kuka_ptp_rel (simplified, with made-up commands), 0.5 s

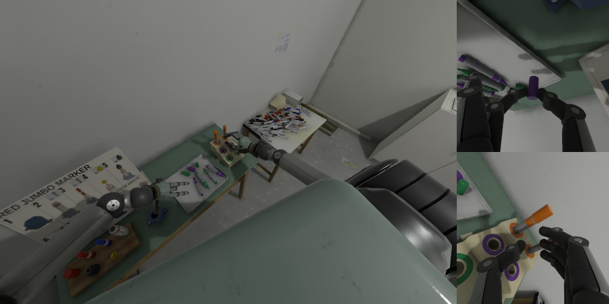R joints -1 37 -17 85 -15 12 62, 622 -270 134, 85 48 -24, 44 -36 82, 22, tips 0 -21 145, 23 19 146, 0 19 146, -23 19 146. L joints 32 43 -65 105 -35 -42 -15, 514 101 81, 44 -30 -85, 55 84 -1, 11, tips 0 15 144, 23 -87 141, 0 -13 146, -23 -83 144. Torso joints 890. Base. Camera 119 -32 806, 52 -25 -82, -43 -90 0

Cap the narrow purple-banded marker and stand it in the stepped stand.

R: PTP_REL {A1 3.69, A2 9.12, A3 -14.81, A4 13.14, A5 5.53, A6 -19.89, A7 -41.76}
L: PTP_REL {A1 0.10, A2 2.38, A3 0.97, A4 5.90, A5 -6.40, A6 -0.16, A7 4.11}
L: GRIP(0.3)
